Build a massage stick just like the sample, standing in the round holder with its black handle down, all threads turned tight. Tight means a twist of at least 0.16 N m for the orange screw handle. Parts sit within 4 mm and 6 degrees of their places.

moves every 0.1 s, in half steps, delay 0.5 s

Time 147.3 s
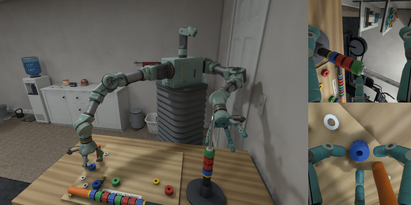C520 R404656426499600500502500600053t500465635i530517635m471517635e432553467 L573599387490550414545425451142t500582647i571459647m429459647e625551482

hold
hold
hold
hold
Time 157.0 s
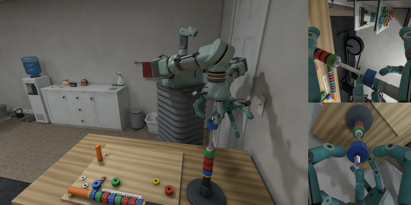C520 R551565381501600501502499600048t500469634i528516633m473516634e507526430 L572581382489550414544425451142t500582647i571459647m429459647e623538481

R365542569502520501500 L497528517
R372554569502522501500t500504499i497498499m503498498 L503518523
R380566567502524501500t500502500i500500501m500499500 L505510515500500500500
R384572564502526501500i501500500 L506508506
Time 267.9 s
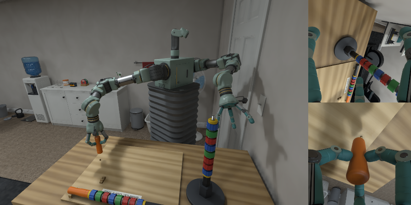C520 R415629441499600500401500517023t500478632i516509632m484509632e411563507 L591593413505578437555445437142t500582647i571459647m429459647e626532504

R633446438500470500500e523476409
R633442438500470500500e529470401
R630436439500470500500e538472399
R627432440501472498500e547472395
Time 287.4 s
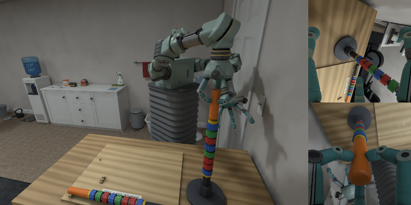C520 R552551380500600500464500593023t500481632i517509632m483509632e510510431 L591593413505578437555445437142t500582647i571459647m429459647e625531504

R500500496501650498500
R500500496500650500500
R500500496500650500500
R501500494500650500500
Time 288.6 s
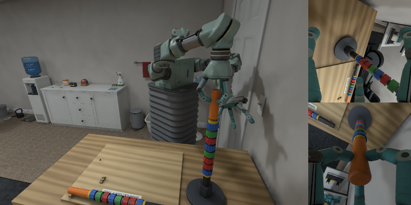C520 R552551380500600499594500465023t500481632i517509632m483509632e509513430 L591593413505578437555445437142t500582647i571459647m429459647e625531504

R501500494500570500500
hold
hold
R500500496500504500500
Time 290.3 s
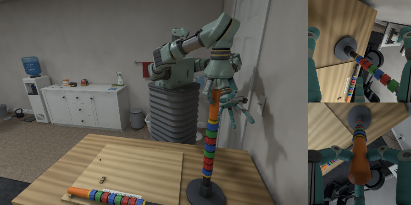C520 R552550380500600499518499402028t500478632i519511633m481510633e509516429 L592593413505578437555445437142t500582647i571459647m429459647e625531504

R501500494500350500500m500501501
R501500494500350500500
R501502494500350500500
R500502493502350501500
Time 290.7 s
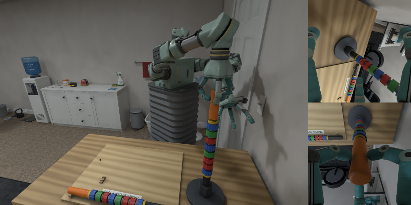C520 R552551380500600499583500444032t500476632i521511632m479512632e509514429 L591593413505578437555445437142t500582647i571459647m429459647e625531504

R500502493500350500500
R501500494500350500500
R501502494500350500500
R501502494500350500500
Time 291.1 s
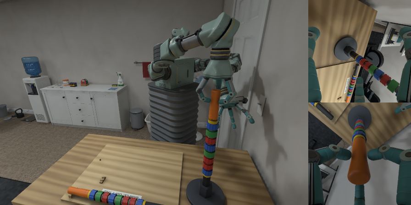C520 R552550380501600500598500521033t500475633i521512632m479512633e509513430 L592593413505578437555445437142t500582647i571459647m429459647e625531504

R501502494502350501500
R501500494500350500500
R501500494500348500500
R500500493500350500500
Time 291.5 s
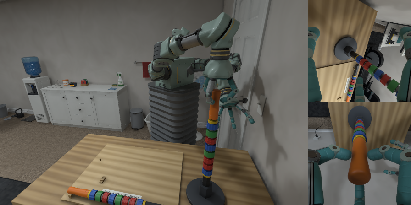C520 R552550380501600500562500579033t500475633i521512632m479513633e509512430 L591593413505578437555445437142t500582647i571459647m429459647e625531504

R500502493500350500500
R500502493500350500500
R501502494500350500500
R501502494500348500500
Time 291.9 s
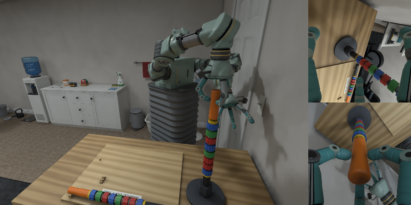C520 R552551380500600500486500599033t500475633i521512632m479513633e510510431 L591593413505578437555445437142t500582647i571459647m429459647e625531504

R501500494500350500500
R501500494500352500500t500504500i497498500m504497499
R501500494500370500500t500505500i496498500
R500502493499394502500t500505500i496498500m504497500
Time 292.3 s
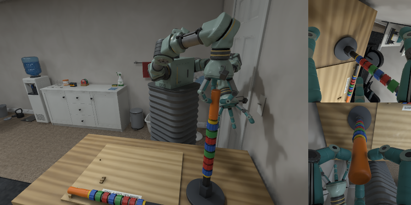C520 R552551380500600500414500551033t500475633i521512632m479513633e510509432 L591593413505578437555445437142t500582647i571459647m429459647e625531504

R501502494500432500500t500504500i496498500m502499500
R501502494502470501500t500501499i497498498m504499498
R501502494502512501500t500503497i493495495m508497495
R500504493502550501500t500506495i490493492m511495492
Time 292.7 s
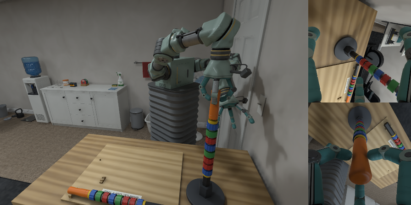C520 R552550380500600500403500475027t500479633i519511632m482511632e510508432 L591593413505578437555445437142t500582647i571459647m429459647e625531504

R500502493500588500500m510495493
R501500494500618500500i490495494m509495494
R501500494500638500500m509495495
R501500494500646500500
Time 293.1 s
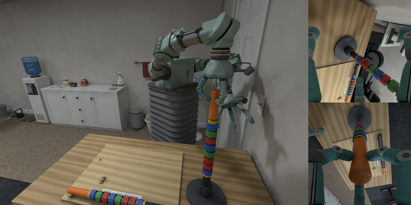C520 R552550380500600500413500450024t500480632i517510632m482509632e511508432 L591593413505578437555445437142t500582647i571459647m429459647e625531504

R501500494500648500500
R501500494500650500500
R501500494500650500500e491506499
R500500493500650500500
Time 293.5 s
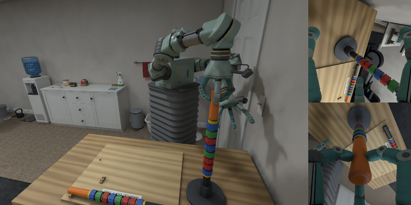C520 R552551380499600500400500492023t500480631i518509632m484509631e510508432 L592593413505578437555445437142t500582647i571459647m429459647e625531504

R500500493500650500500
R499500495500650500500
R501500494500650500500
R500500496500650500500
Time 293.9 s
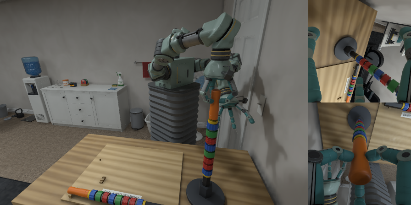C520 R552551380500600500424500565023t500480632i518509632m484509631e511509432 L591593413505578437555445437142t500582647i571459647m429459647e625531504

R501500494500650500500
R500500496500650500500
R501500494500650500500
R500500496500650500500
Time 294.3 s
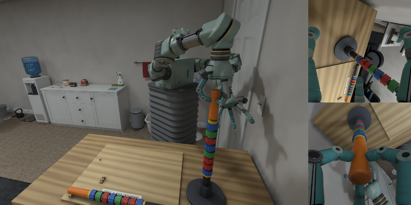C520 R552551380500600500493500600023t500480632i518509632m484509631e510511431 L592593413505578437555445437142t500582647i571459647m429459647e625531504

R500500496500650500500
R500500496500650500500
R501500494500650500500
R501500494500650500500
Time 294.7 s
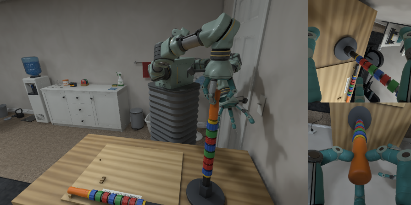C520 R552551380500600500567500575023t500480632i518509632m484509631e509512430 L591593413505578437555445437142t500582647i571459647m429459647e625531504

R501500494500652500500
R501500494500650500500
R500500496498650499500
R500500496498646499500
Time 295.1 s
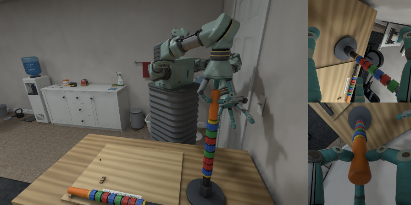C520 R552551380500600500600500505023t500480632i518509632m484509632e509513430 L591593413505578437555445437142t500582647i571459647m429459647e625531504

R500500496500630500500
R501500494501608498500
R501500494501570498500
R501500494500538500500
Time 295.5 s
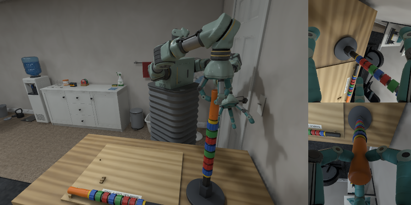C520 R552551380500600500573500431023t500480632i518509632m484509632e509514429 L591593413505578437555445437142t500582647i571459647m429459647e625531504

hold
hold
hold
hold
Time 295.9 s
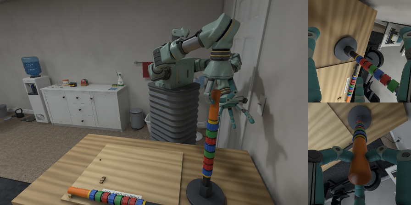C520 R552551380500600500509500400023t500480632i518509632m484509632e509516429 L591593413505578437555445437142t500582647i571459647m429459647e625531504

Rt500503498i495497497m505497497
R500500496500494500500t500501500i499500500m501500500
R500500496500474500500t500499500i501501500m499501500
R501502494500448500500t500497500i502501500m498501500
R500502493500412500500i502501499m498501499
R500502493502384501500
R501502494502364501500m499501500
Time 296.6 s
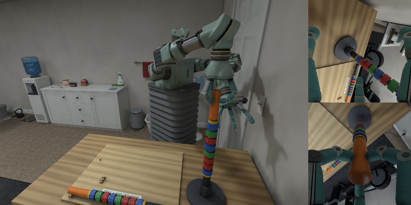C520 R552551380499600499503500400023t500480632i518509632m484509632e509516429 L592593413505578437555445437142t500582647i571459647m429459647e625531504

R501502494502354501500t500499500m499501500
R501502494500352500500i500500501m499501501
R500502493500350500500
R499500495500350500500i500501501
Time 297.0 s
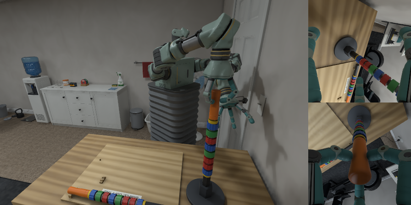C520 R552551380500600499531499405029t500477632i520511632m481511632e509515429 L591593413505578437555445437142t500582647i571459647m429459647e625531504

R499502495502350501500m499500500
R501502494502350501500t500499501
R501502494502350501500i501500500
R501500494500350500500
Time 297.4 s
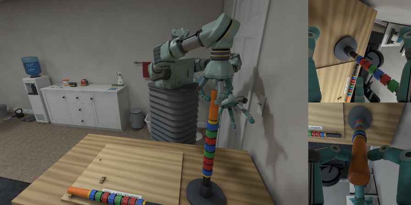C520 R552551380500600499588500453031t500476632i521511632m480512632e509514430 L592593413505578437555445437142t500582647i571459647m429459647e625531504

R501500494500350500500
R501502494500348500500
R500502493500350500500
R501502494500350500500
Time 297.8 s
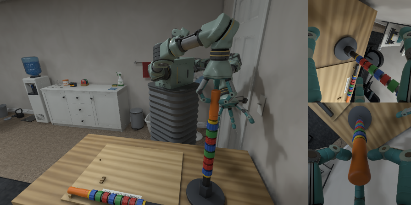C520 R552551380500600500595500530032t500476632i520512632m479512632e509512430 L591593413505578437555445437142t500582647i571459647m429459647e625531504

R501500494500350500500
R501500494500350500500
R501500494502348501500
R500502493502350501500
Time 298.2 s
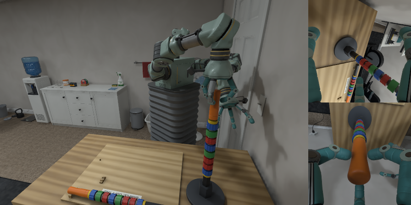C520 R552551380500600500553500585033t500475633i521512632m479512632e509511431 L592593413505578437555445437142t500582647i571459647m429459647e625531504

R501502494500350500500
R500502493500350500500
R501502494500350500500
R500502493500350500500
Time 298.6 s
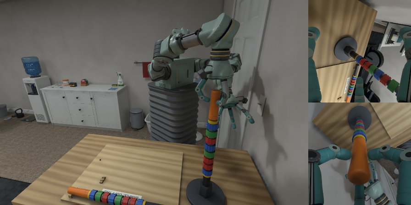C520 R552551380500600500477500597033t500475633i521512632m479512632e509510431 L591593413505578437555445437142t500582647i571459647m429459647e625531504

R501500494500352500500t500505500i496498500m503498500
R501500494500368500500m504498500
R501502494500392500500t500505500i496498500
R501502494500432500500t500504500i496498500
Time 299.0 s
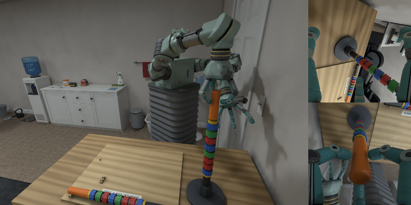C520 R552551380500600500414500551033t500475633i521512632m479512632e510509432 L592593413505578437555445437142t500582647i571459647m429459647e625531504

R500502493500470500500t500500498i497498498m502499498
R500502493502514501500t500503497i494495495m507497496
R500502493502550501500t500506495i490493492m511495493
R501502494500588500500
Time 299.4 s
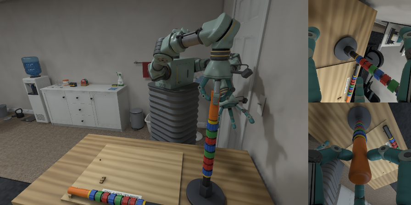C520 R552551380500600500403500475027t500479633i519511633m481511632e510508432 L591593413505578437555445437142t500582647i571459647m429459647e625531504

R501500494500618500500i490495494
R501500494500638500500m509495495
R501500494500646500500
R501500494500648500500m508495495
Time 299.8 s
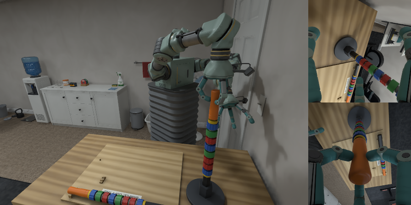C520 R552551380500600500413500450024t500480632i517510632m482509632e510508432 L592593413505578437555445437142t500582647i571459647m429459647e625531504

R501500494500650500500
R501500494500650500500e492506498
R501500494500650500500
R500500493500650500500
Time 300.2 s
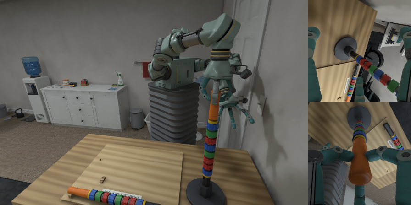C520 R552551380500600500400500501023t500480632i518509632m484509631e510508432 L591593413505578437555445437142t500582647i571459647m429459647e625531504

R500500493500650500500
R500500496500650500500
R500500496500650500500
R500500496500650500500
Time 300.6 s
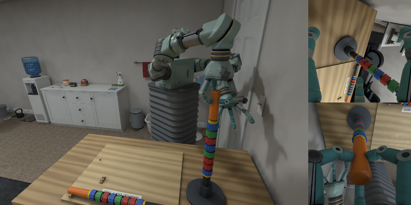C520 R552551380500600500431500572023t500480632i518509632m483509631e510509431 L591593413505578437555445437142t500582647i571459647m429459647e625531504

R500500496500650500500
R501500494500650500500
R501500494500650500500
R501500494500650500500
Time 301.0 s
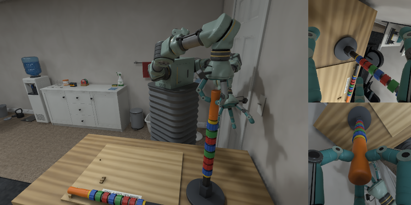C520 R552551380500600500503500600023t500480632i517509632m483509631e510511431 L592593413505578437555445437142t500582647i571459647m429459647e625531504

R500500496500650500500
R500500496500650500500
R500500496500650500500
R501500494500652500500
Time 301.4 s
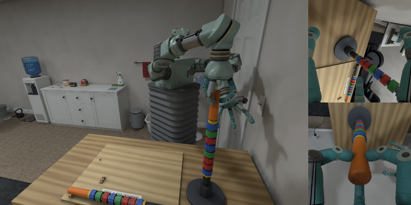C520 R552551380500600500580500560023t500480632i517509632m483509631e509513430 L591593413505578437555445437142t500582647i571459647m429459647e625531504

R501500494498650499500
R501500494498650499500
R500500496500646500500
R500500496500630500500
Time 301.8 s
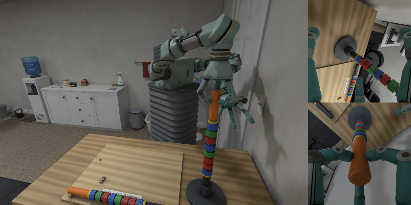C520 R552551380500600500599500485023t500480632i517509632m483509631e509514429 L591593413505578437555445437142t500582647i571459647m429459647e625531504

R500500496501608498500
R501500494500570500500
hold
R501500494500514500500
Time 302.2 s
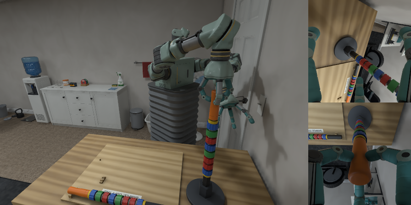C520 R552551380500600499566500425023t500480632i517509632m483509631e509515429 L591593413505578437555445437142t500582647i571459647m429459647e625531504

hold
hold
hold
Rt500503498i495497497m504497497
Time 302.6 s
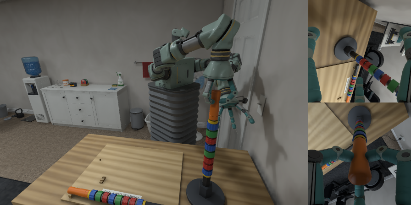C520 R552551380500600500509500400023t500480632i517509632m483509631e509516429 L592593413505578437555445437142t500582647i571459647m429459647e625531504

R500500496500494500500t500500501i499500500m501500500
R500500496500476500500t500498500i501501500m499501500
R500500496500448500500t500497500i502501500m498501500
R500502493500412500500i502501499m498501499
R500502493502384501500
R500502493502364501500m499501500
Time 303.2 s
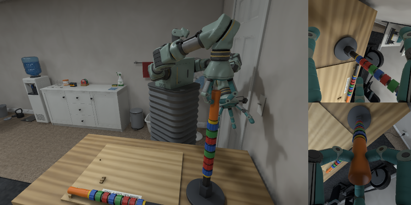C520 R552551380500600499503499400023t500480632i518509632m483509631e509517429 L591593413505578437555445437142t500582647i571459647m429459647e625531504

R501502494502354501500t500499500
R501502494500350500500i501501501m499501501
R501502494500350500500
R501500494500350500500
